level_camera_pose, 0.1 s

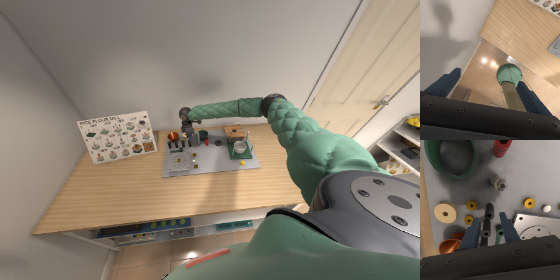R -148 714 732, 0 100 0, 49 0 -87, 38. L -728 178 145, 0 100 0, 90 0 44, 110. Base. Head -26 45. Camera 812, 0 71 71, 100 -1 0
R463679433500600500549500413038 L318545286500600500590500544110 B500500500 E500500

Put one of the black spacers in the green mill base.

R463681433
